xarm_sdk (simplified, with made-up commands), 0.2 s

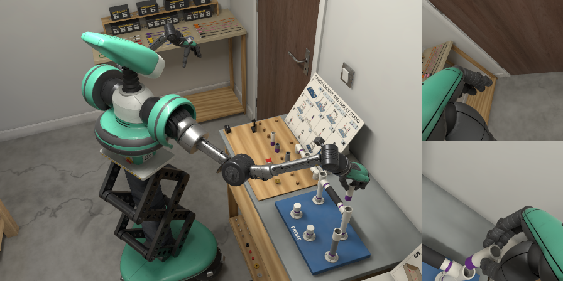R 219 -835 286, 4 -2 -100, 82 -57 4, 12, tips 16 35 123, 23 62 125, 6 62 125, -10 43 56, -22 42 51. L 533 157 308, 0 0 -100, -100 0 0, 96, tips 15 12 123, 21 -106 124, 4 -106 125, -13 -107 122, -28 -104 102. Base. Camera -707 -1075 1298, 55 51 -66, 63 -77 -7
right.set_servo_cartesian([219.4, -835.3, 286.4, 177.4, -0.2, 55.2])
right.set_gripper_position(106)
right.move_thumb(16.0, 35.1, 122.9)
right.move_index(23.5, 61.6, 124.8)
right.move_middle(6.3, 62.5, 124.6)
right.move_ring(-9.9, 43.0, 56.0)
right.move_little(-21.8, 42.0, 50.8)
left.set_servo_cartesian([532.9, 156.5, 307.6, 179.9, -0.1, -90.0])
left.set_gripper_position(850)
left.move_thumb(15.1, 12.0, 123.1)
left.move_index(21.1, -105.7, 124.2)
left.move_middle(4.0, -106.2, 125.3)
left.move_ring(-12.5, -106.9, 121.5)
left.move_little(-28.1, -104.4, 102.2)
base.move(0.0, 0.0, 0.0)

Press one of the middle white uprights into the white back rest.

right.set_servo_cartesian([211.4, -850.7, 265.0, 177.3, 0.6, 54.9])
right.set_gripper_position(0)
right.move_thumb(17.8, 55.8, 114.1)
right.move_index(21.4, 50.7, 120.8)
right.move_middle(6.1, 51.4, 119.6)
right.move_ring(-10.0, 43.2, 55.8)
right.move_little(-21.2, 41.2, 51.4)
left.set_servo_cartesian([533.1, 156.8, 307.4, 179.9, -0.1, -90.0])
base.move(0.0, 0.1, 0.0)
